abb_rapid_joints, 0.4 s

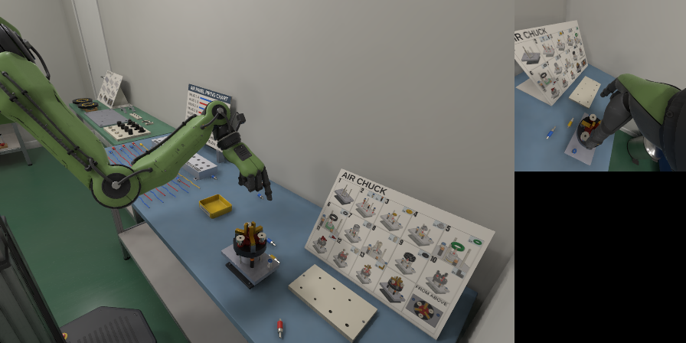R joints 20 35 100 -105 83, 510 -453 279, 18 3 -98, 5 -100 -2, 63, tips 12 -7 124, 19 100 126, 6 43 74, -10 40 66. Torso joints 919. Base. Camera 79 -948 678, 59 66 -47, 76 -65 3
MoveAbsJ [19.6,35.4,99.8,-105.4,82.6], vmax, fine, tool0;
g_MoveTo 63.3;
Set_thumb [11.5,-6.6,124.4];
Set_index [18.8,100.0,125.8];
Set_middle [6.2,43.5,74.2];
Set_ring [-10.1,40.4,65.7];
Set_torso [918.6];
Set_base [0.0,0.0,0.0];

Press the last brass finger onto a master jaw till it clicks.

MoveAbsJ [16.4,35.8,109.5,-111.0,84.2], vmax, fine, tool0;
g_MoveTo 71.8;
Set_thumb [14.0,-12.3,122.7];
Set_index [16.8,106.0,123.5];
Set_middle [6.2,43.5,73.9];
Set_ring [-10.1,40.4,65.8];
